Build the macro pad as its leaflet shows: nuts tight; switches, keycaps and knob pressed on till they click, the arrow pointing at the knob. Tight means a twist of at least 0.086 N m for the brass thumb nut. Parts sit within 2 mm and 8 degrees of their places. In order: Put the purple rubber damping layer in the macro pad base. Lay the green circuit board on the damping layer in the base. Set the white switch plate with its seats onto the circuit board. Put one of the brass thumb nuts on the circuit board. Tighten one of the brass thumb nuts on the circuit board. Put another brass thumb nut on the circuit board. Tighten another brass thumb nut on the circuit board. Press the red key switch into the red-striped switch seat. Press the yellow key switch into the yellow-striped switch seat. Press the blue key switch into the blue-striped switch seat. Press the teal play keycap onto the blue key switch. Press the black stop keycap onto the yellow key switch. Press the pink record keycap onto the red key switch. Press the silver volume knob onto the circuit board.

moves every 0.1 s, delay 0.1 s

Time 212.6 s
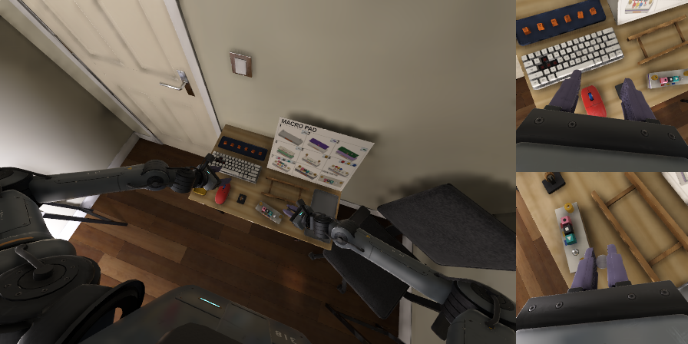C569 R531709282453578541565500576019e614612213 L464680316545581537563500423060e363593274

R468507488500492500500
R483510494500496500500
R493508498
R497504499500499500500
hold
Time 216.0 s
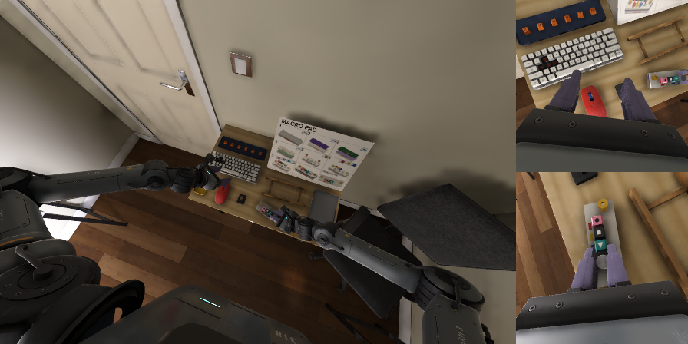C569 R519718277448578536556500583019e606620218 L464680316546581537563500423060e363593274

hold
hold
R500497500e501496503
R500484500500502500500
R501468501500504500533
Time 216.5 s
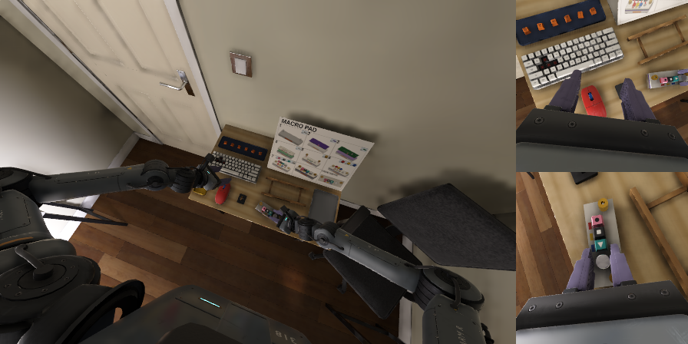C569 R519718277448578535556500583027e606619218 L464680316545581537563500423060e363593274

R503454499499511499500
R506447497499519499500
R515452490500522500500
R524463484500522500500
R525483483499517499500
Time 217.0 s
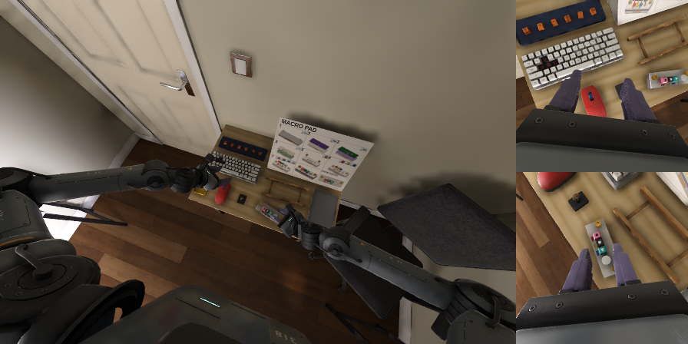C569 R522694275459578547576500566041e616611210 L464680316546581537563500423060e363593274

R520500486500510500500
R512506492500505500500
hold
R501501500
hold
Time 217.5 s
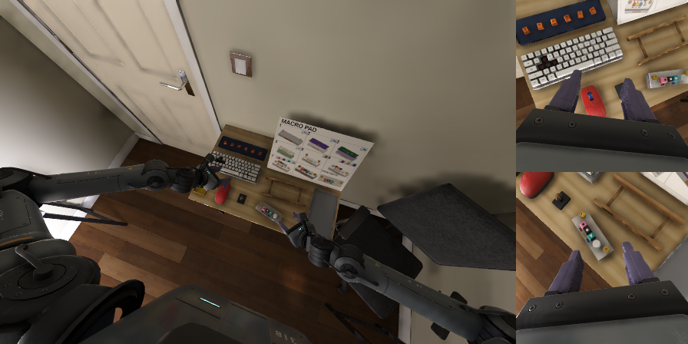C569 R531691269469579553586500551060e620609200 L464680316546581537563500423060e363593274

hold
hold
hold
hold
hold
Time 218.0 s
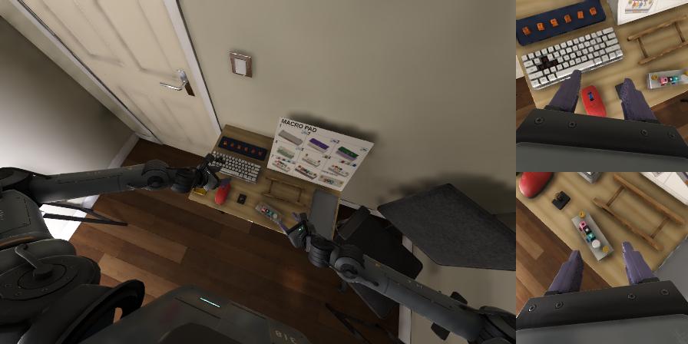C569 R531691269469579553586500551060e620609200 L464680316546581537563500423060e363593274

hold
hold
hold
hold
hold
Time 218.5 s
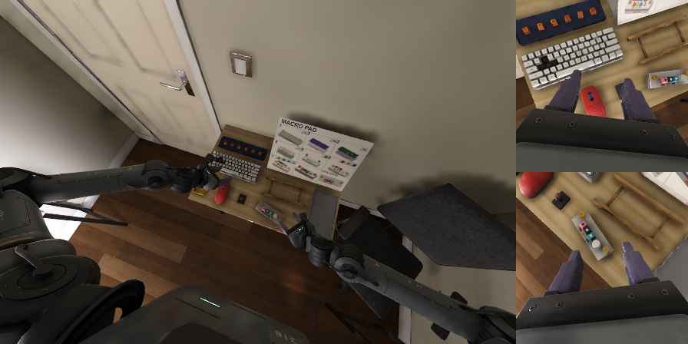C569 R531691269469579553586500551060e620609200 L464680316546581537563500423060e363593274

done
